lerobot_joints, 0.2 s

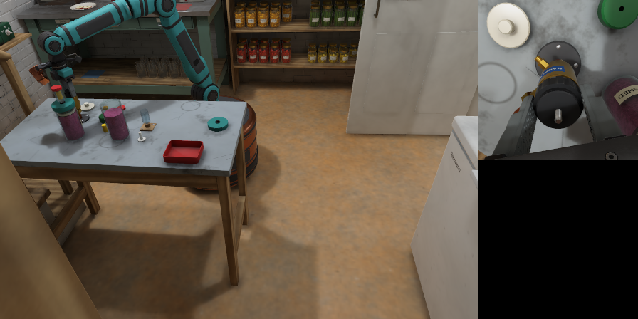R joints 42 14 84 0 82 -8, 615 -493 944, 0 0 -100, 55 83 0, 46. Base. Camera 2002 437 1674, -78 -10 -62, -9 99 -6
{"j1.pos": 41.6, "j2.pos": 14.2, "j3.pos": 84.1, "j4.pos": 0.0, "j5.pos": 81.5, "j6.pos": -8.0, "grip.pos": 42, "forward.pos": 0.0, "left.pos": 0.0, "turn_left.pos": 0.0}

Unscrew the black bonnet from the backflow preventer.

{"j1.pos": 41.6, "j2.pos": 14.3, "j3.pos": 84.0, "j4.pos": 0.0, "j5.pos": 81.7, "j6.pos": -34.5, "grip.pos": 36, "forward.pos": 0.0, "left.pos": 0.1, "turn_left.pos": 0.0}
